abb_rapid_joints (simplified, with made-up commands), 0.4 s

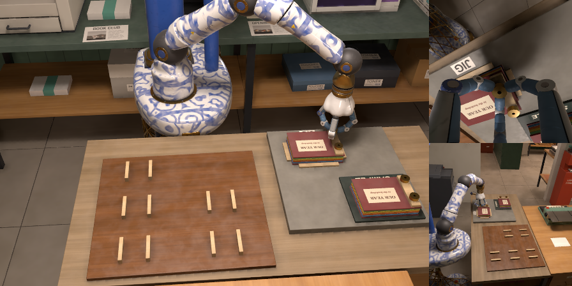R joints -52 44 8 78 -7 58 32, 366 465 65, 1 0 -100, 87 49 1, 19, tips 0 -19 131, 14 8 132, -15 7 132. Torso joints 573. Base. Camera 1400 -69 995, -74 12 -66, 16 99 0
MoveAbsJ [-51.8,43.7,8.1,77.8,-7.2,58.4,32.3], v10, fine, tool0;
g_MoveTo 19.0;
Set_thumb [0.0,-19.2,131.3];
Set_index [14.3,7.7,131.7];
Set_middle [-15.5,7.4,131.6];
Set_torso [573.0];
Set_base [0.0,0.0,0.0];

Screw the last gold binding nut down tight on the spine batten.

MoveAbsJ [-59.5,43.5,-4.2,77.7,2.6,58.5,79.7], v150, fine, tool0;
g_MoveTo 4.4;
Set_thumb [0.0,-13.0,127.8];
Set_index [5.4,1.8,125.8];
Set_middle [-6.5,3.3,126.0];
Set_base [-0.1,-0.1,0.0];
